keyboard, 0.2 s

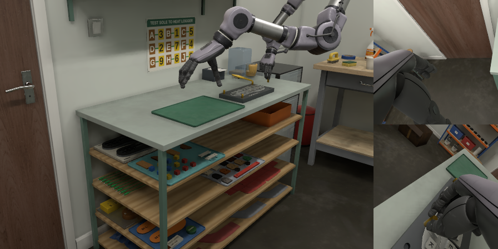R 494 439 2000, 0 100 -3, -49 -2 -87, 4, tips 15 38 125, 21 58 126, 5 55 126, -12 41 59, -27 39 53. L 48 256 1063, 0 100 0, 100 0 5, 96, tips 15 12 123, 26 -105 124, 5 -106 125, -16 -106 122, -40 -102 103. Base. Camera 1389, 0 35 94, 100 -1 0

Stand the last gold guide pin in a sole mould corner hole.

R> d15 f10 w20 e2 j1 x4
